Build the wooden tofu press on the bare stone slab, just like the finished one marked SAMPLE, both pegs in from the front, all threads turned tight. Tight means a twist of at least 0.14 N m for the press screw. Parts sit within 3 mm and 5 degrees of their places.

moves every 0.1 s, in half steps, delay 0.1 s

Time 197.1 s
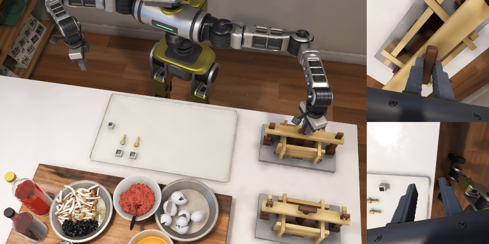C560 R389809502500600500490500600034e358771564 L606821426500600500478500598015e603779496

L500504500500568500500
hold
hold
hold
L500502500500488500540
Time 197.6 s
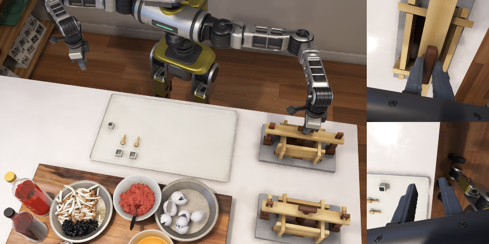C560 R389809502500600500490500600034e358771564 L606821426500600500519500598015e603779497

L500502500500472500540
L500502500500442500540
L500498500500414500521e501506498
L500498500500398500500
L501500498500396500500
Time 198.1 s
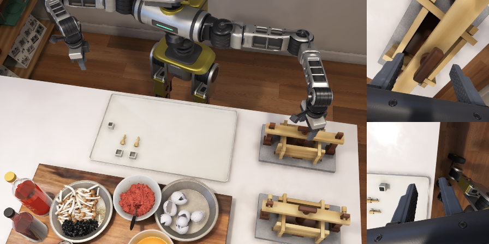C560 R389809501500600500490500600034e358771564 L606821426500600500471500596072e603779497

L500500500500396500500
L500500500500396500500e501506498
L500500500500396500500
L500500500500396500500
L500500500500396500500
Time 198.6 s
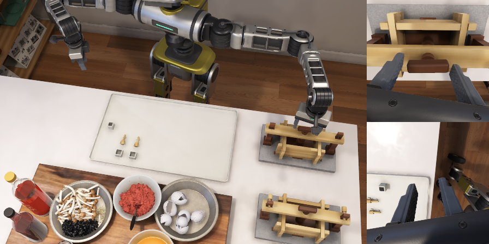C560 R389809501500600500490500600034e358771564 L606821425500600500405500531072e603780496

L500500500500396500500
L500500500500398500500e501504498
L500500500500398500500
L500500500500396500500
L500500500500396500474
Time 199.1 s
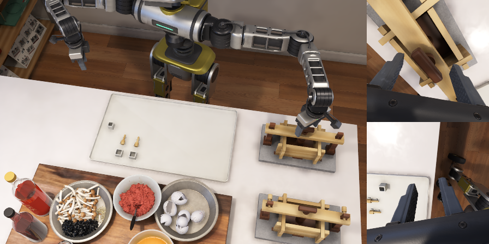C560 R389809501500600500490500600034e358771564 L606821425500600500419500441072e603780496

L500500500500396500500e501504498
L500500500500404500460
L500500500501442498460
L500500500501486498473
L500500500500524500500
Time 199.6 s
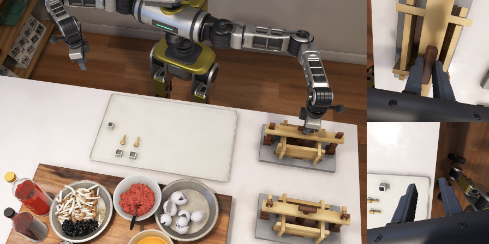C560 R389809501500600500490500600034e358771564 L606821426500600500479500402015e603780496

L500502500500550500500
L500502500500578500500
L500504500500602500500e501504498
L500504500500612500500
L500504500500614500500
